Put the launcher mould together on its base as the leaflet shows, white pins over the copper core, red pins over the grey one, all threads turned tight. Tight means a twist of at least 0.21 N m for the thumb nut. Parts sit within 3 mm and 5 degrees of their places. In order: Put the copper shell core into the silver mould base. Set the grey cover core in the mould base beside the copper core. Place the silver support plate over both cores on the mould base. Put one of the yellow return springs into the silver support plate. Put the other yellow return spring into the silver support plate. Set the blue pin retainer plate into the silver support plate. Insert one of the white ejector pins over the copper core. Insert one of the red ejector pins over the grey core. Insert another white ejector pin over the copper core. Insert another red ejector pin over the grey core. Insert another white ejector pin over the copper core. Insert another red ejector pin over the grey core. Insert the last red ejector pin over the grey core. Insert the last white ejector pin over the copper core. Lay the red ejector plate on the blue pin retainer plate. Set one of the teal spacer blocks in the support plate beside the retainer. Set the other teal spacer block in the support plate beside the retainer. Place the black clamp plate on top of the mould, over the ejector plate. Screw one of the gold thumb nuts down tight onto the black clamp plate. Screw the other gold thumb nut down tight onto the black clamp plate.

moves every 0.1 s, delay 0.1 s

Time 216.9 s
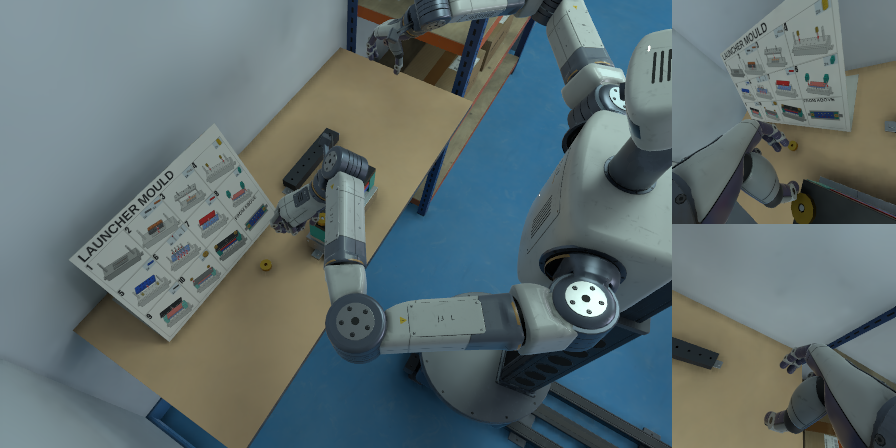C559 R535700492500600500431500572067t515506624i524588625m507588625r490540566l479539560e632660499 L482725384501600500597499522052t514484624i524416625m506416625r490460566l479461559e513680306

L495502512t502504500
L498502517500495500500t498496500i500511500m500511500
L507501517500488500500t497496500
L518500513500482500500t497496500i500505500m500505500e501494528
L526499506500480500500t498496500i500503500m500503500e501488525
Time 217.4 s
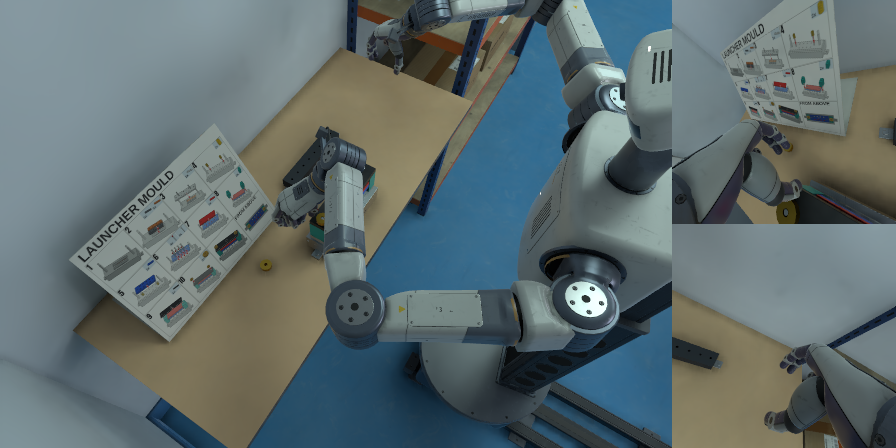C559 R535700492500600500431500572067t515506624i524588625m507588625r490540566l479539560e632660499 L482726389501600500595499530044t517483624i524424626m506424626r490460566l479461559e513680313

L528499498499480500500t499501500m500501500e500482515
L529501489499481500500t500497499i499504499m500504499l500500499e500484509
L521500487499485500500t500498500i500501500m500501500l500501500e499485501
L510499492500491500500t500494499i500503499m500502499
L502501497t500490499i500504500m500504499r500500497l501500498
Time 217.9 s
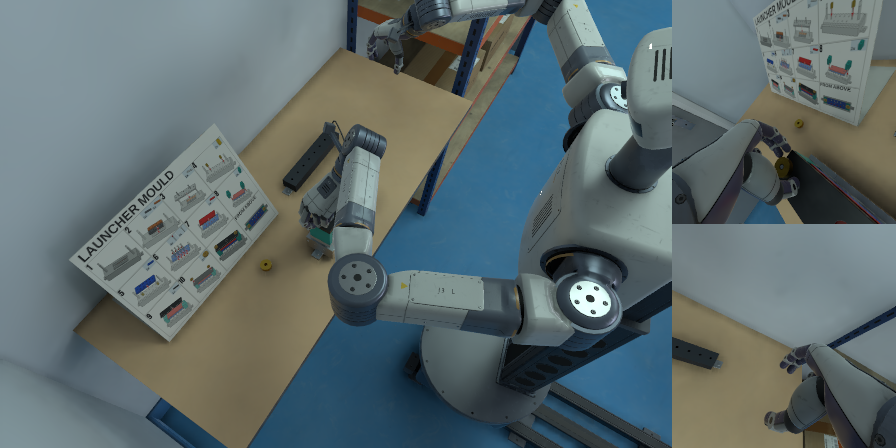C559 R535700492500600500431500572067t515506624i524588625m507588625r490540566l479539560e632660499 L495726388500600500581500559037t515480624i524428625m506428625r490460566l478461559e513673320

Lt500500501i500499500m500499500r500500501l501500500
Lt500503501m500498501r500500501
hold
hold
Lt500494500i500504500m500505500
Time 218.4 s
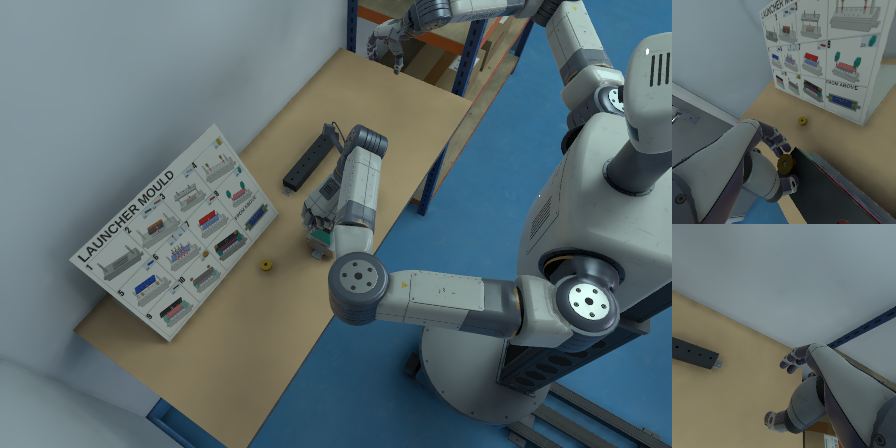C559 R535700492500600500431500572067t515506624i524588625m507588625r490540566l479539560e632661499 L495726387500600500579500561036t515478625i524428625m506428625r490460566l479461559e513673320

hold
Lt500494500i500504500m500505500
Lt500495500i500504500m500505500
Lt500500499i500504500m500505500
Li500505500m500500499
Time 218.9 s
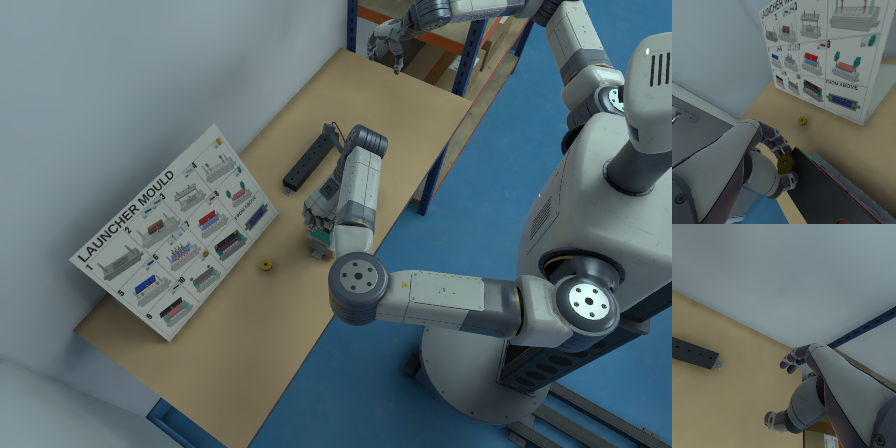C559 R535700492500600500431500572067t515506624i524588625m507588625r490540566l479539560e632661499 L495726387500600500579500561024t515473625i524434625m506434626r490460566l479461559e513673320

Li500505500m500500499
Lt500498500i499500500m500502499
Lt501487497i499504498m500508498r500500499l500499499
Lt502478494i498508497m500511496r500500497l500500497
Li499510497m500511496
Lt502480494m499511496r500500497l501500497e500496501
Re500500500 L501499500500505500500t501479493m499512496r500500497e500486497
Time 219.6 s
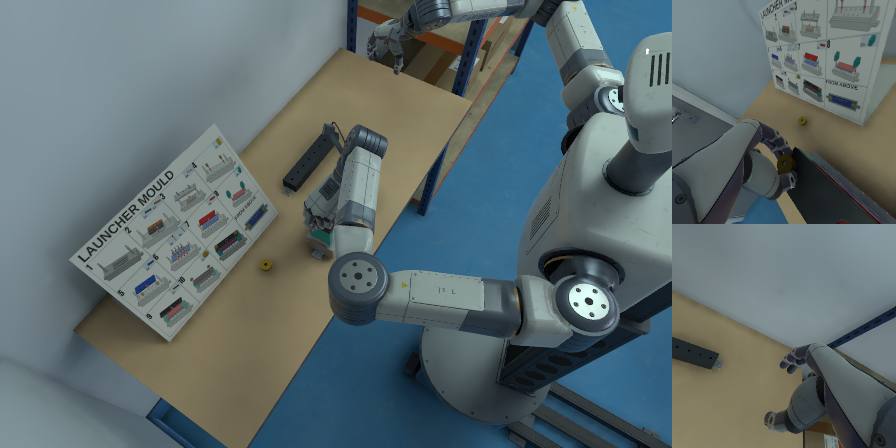C559 R535700492500600500431500572067t515506624i524588625m507588625r490540566l479539560e632661499 L495726387500600500579500561021t516471624i524436625m507435625r490460563l479461557e513673320

L501499500500512500500l501499498e499477491
Re499500500 L501499499500518500500t501479493i498510497m500512495r500500497l500500498e500476488
L500499499500521500500t501478493m500513495l500500498
L500500499500521500500t501478492r500499497l500500498
L500499500500521499500t500475491i498512496m499514494l500499498
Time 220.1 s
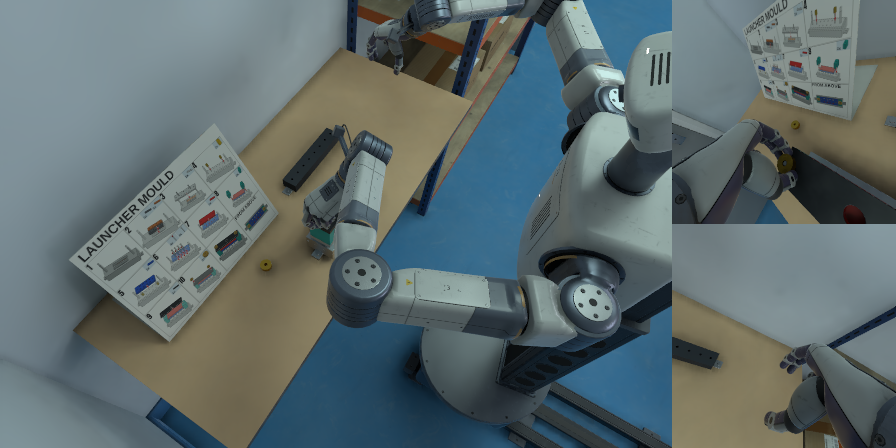C559 R535700492500600500431500572067t515506624i524588625m507588625r490540566l479539560e632661499 L495726387500600500592500539020t517471624i524436625m507435625r490460559l479461553e512664315

L500499500500521500500t501472489i498513495m499515493
L500500500500521500500m499515494r499499498l500499499
L501499499501521500500t500472489i498513496l500499499
L500499499501521500500r500499499
L500500499500521500500
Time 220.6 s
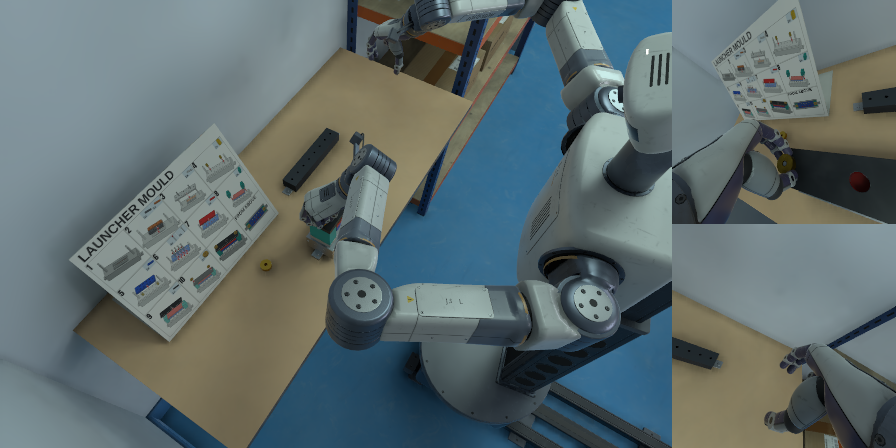C559 R535700492500600500431500572067t515506624i524588625m507588625r490540566l479539560e632661499 L495726387501600500600499503020t517470624i523436625m506435625r490459556l478459551e512664305

L500500499500521500500t500473490r500498499l500499500
L500500499500521500500
L500500499500521500500
L500500499500520500500
L500500499501521499500
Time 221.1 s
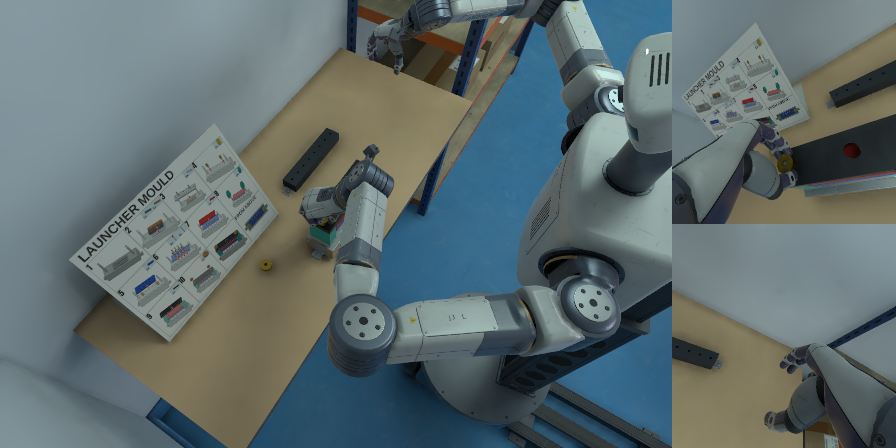C559 R535700492500600500431500572067t515506624i524588625m507588625r490540566l479539560e632661499 L495726387500600499594500467020t517471624i523436625m506435625r490457556l478458551e513665296

L500500499501521499500
L500499499500521500500t499473489e503499484
L500499500500521500500
L499500500500520500500
L499500499501520500500
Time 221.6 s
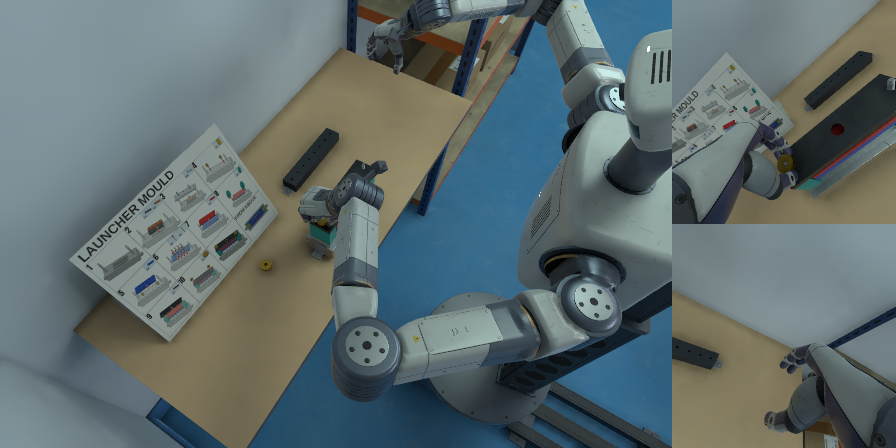C559 R534700492500600500431500572067t515506624i524588625m507588625r490540566l479539560e632660499 L496726387500600499578499438020t516471624i523436625m506435625r490457556l478458551e515665289

L499499499500521500500
L499499499500521499500
L499499499500521499500
L499499500500521500500
L499500500500521500500t498473490m500515493
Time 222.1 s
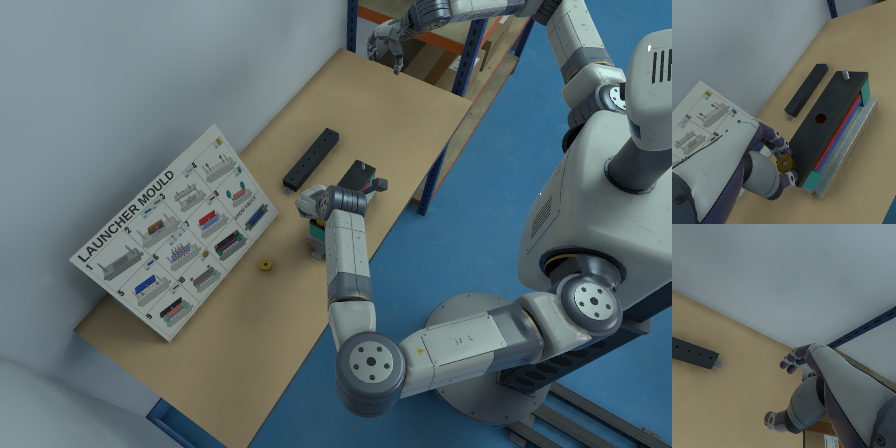C559 R535700492500600500431500572067t515506624i524588625m507588625r490540566l479539560e632660499 L496726387500600499548499412020t516471624i523436625m506435625r490457556l478458551e516666284

L499499500500521500500e501499498
L499499499500520499500
L499499500500520499500
L499499500500521499500
L499499499500521500500
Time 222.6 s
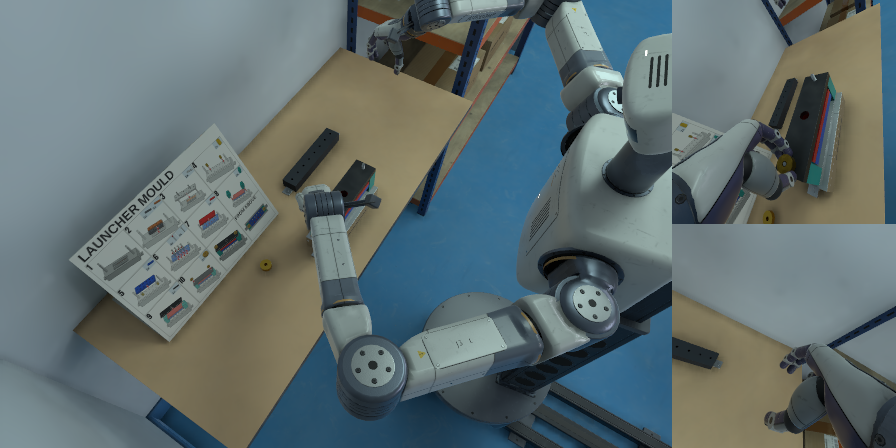C559 R535700492500600500431500572067t515506624i524588625m507588625r490540566l479539560e632661499 L496726387500600499514499401020t514471624i523437625m507435625r490457556l478458551e516668284

L499499500500521500500t501473489i499511496
L498499500500521500500
L498499500500521499500
L499499500500521499500
L499499500500521500500e497504513
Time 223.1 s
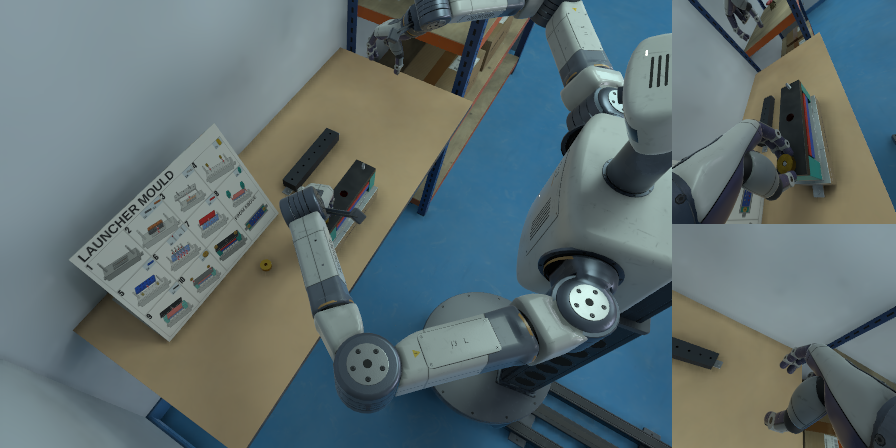C559 R535700492500600500431500572067t515506624i524588625m507588625r490540566l479539560e631661499 L495726387499600500481499402020t515471624i525437625m507435625r490457556l478458551e515672287

L499499501500522500500
L499499501500522500500
L499499501500521500500
L499499501499521500500
L499499501499521500500
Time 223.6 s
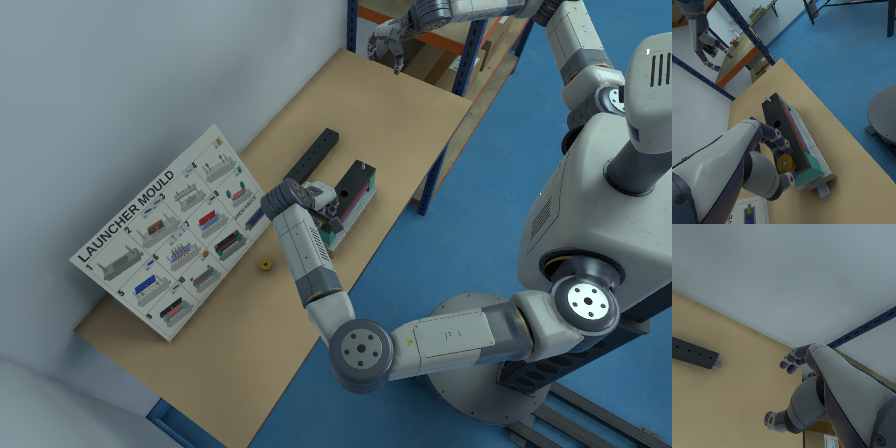C559 R535700492500600500431500572067t515506624i524588625m507588625r490540566l479539560e632661499 L495726387499600500447500415020t515471624i525437625m507435625r490457556l478458551e513675294

L499499501499521499500t501473490m498517492
L499499501500517499500
hold
hold
hold
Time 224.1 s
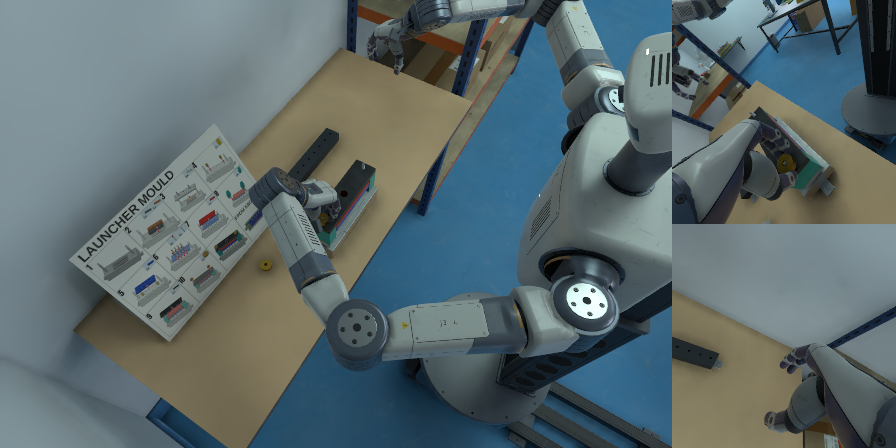C559 R535700492500600500431500572067t515506624i524588625m507588625r490540566l479539560e632661499 L495726387500600500425500434020t516471624i525437625m506435625r490457556l478458551e512677302

L500500500500500500500
hold
hold
hold
L500500500500500500500
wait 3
Lt499481494i498508498m500511496
L499499501t500494499i499502500m500503499
L499498502499500500500t500501500i500499500m500499500
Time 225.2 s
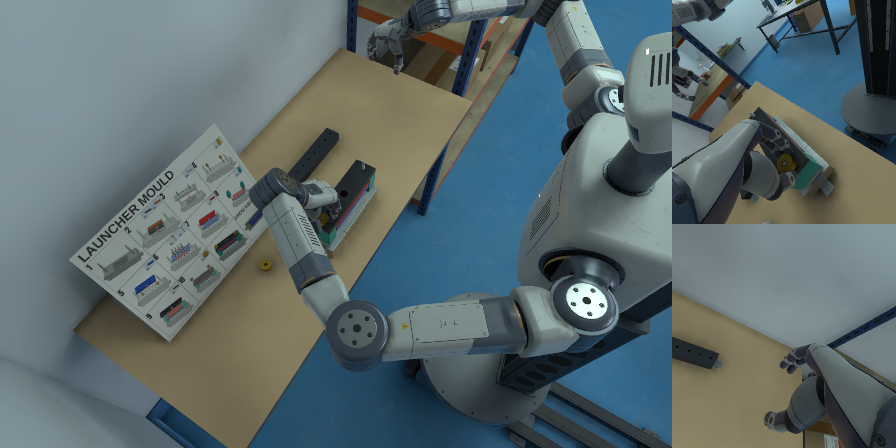C559 R535700492500600500431500572067t515506624i524588625m507588625r490540566l479539560e632661499 L495726387499600501424500435020t516471624i524437625m505435625r490457556l478458551e513677302

Lt500503500i501497500m500497500
Lt500505500i500495500m500495500
Lt499508500i500492500m500492500r500501502l500500503
Lt499506500i499494500m501495500r500502506l501502505
Lt499503500r500502504l501503506
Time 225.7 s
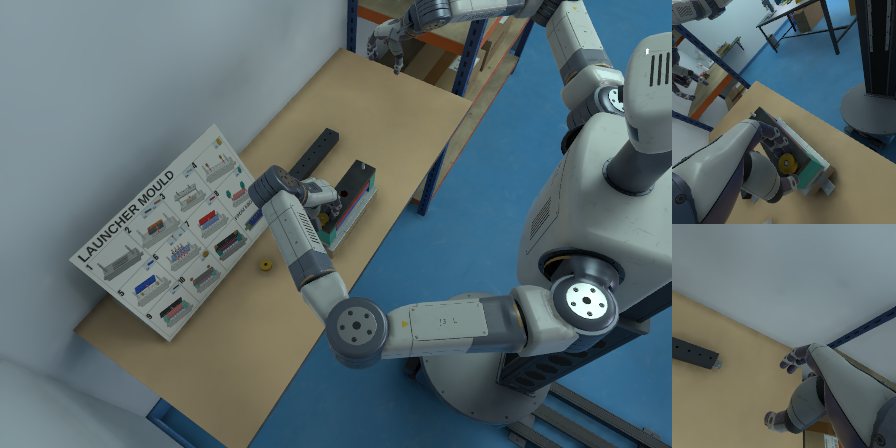C559 R535700492500600500431500572067t515506624i524588625m507588625r490540566l479539560e632661499 L495726387499600500424499434035t516478624i524429625m506428625r490457557l478458552e512677303

L500500500500495500500r500502506l500501503
L500500500500479500500r500501505l500500502
L500501499500462500500l500500502e504494465
L501500498500452500500
L501499499500450500500r500500501
